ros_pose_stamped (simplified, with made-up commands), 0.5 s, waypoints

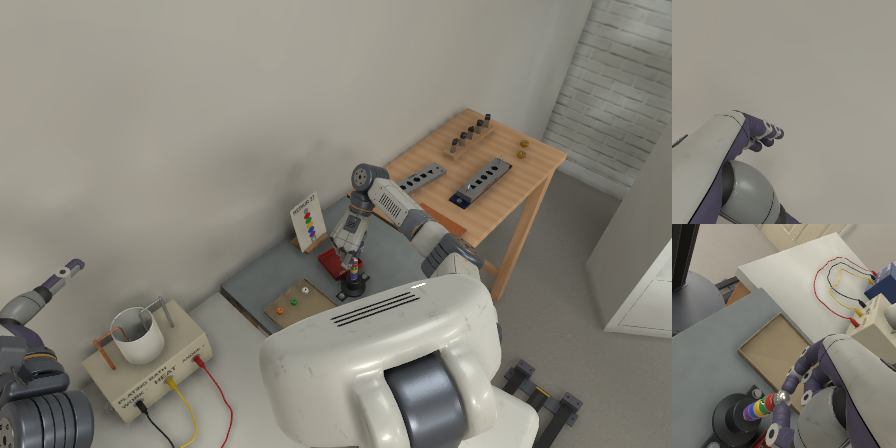R 412 -555 113, 0 0 -100, -3 100 0, 3, tips 18 33 106, 18 59 108, 7 45 63, -10 42 56, -22 42 51. L 556 24 620, 51 -86 -3, -85 -50 -16, 96, tips 15 12 123, 21 -106 124, 4 -106 125, -13 -107 122, -28 -104 102. Base. Camera 22 145 1098, 37 -58 -73, -85 -53 0
right_pose: {position: {x: 0.4119, y: -0.5552, z: 0.1133}, orientation: {x: 0.015, y: -1.000, z: 0.002, w: 0.001}}
right_gripper: {position: 0.0035}
right_thumb: {thumb_x: 0.0179, thumb_y: 0.0335, thumb_z: 0.1058}
right_index: {index_x: 0.0182, index_y: 0.0592, index_z: 0.1076}
right_middle: {middle_x: 0.0067, middle_y: 0.0447, middle_z: 0.0628}
right_ring: {ring_x: -0.0099, ring_y: 0.0419, ring_z: 0.0563}
right_little: {little_x: -0.0218, little_y: 0.0417, little_z: 0.0509}
left_pose: {position: {x: 0.5562, y: 0.0241, z: 0.6203}, orientation: {x: 0.595, y: -0.403, z: 0.629, w: 0.296}}
left_gripper: {position: 0.0960}
left_thumb: {thumb_x: 0.0150, thumb_y: 0.0120, thumb_z: 0.1231}
left_index: {index_x: 0.0211, index_y: -0.1057, index_z: 0.1242}
left_middle: {middle_x: 0.0040, middle_y: -0.1062, middle_z: 0.1253}
left_ring: {ring_x: -0.0126, ring_y: -0.1069, ring_z: 0.1215}
left_little: {little_x: -0.0282, little_y: -0.1044, little_z: 0.1022}
base: {forward: 0.0000, left: 0.0000, turn_left: 0.000}

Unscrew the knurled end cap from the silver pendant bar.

right_pose: {position: {x: 0.4113, y: -0.5562, z: 0.1130}, orientation: {x: 0.040, y: -0.999, z: 0.002, w: 0.002}}
right_gripper: {position: 0.0000}
right_thumb: {thumb_x: 0.0178, thumb_y: 0.0388, thumb_z: 0.1032}
right_index: {index_x: 0.0194, index_y: 0.0522, index_z: 0.1041}
right_middle: {middle_x: 0.0067, middle_y: 0.0447, middle_z: 0.0627}
right_ring: {ring_x: -0.0104, ring_y: 0.0414, ring_z: 0.0569}
right_little: {little_x: -0.0214, little_y: 0.0417, little_z: 0.0507}
left_pose: {position: {x: 0.5555, y: 0.0246, z: 0.6200}, orientation: {x: 0.594, y: -0.404, z: 0.629, w: 0.296}}
base: {forward: -0.0001, left: -0.0009, turn_left: -0.001}
